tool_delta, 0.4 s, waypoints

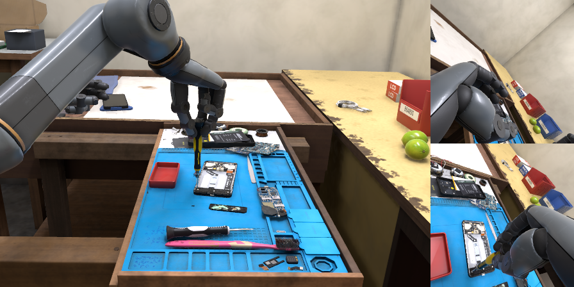R -25 225 661, 6 100 4, 73 -7 68, 4, tips 16 35 123, 24 56 125, 6 54 125, -14 43 56. L -221 193 743, 100 2 -6, -6 5 -100, 43, tips 17 -17 124, 26 -76 125, 6 -76 125, -13 -40 67. Camera 353, 1 36 93, 100 -3 0

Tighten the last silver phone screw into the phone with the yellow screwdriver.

R499500499499508398496t501511497i500492497m500496498r500500500 L500500500501500500500t500500500i500500500m500500500r500500500
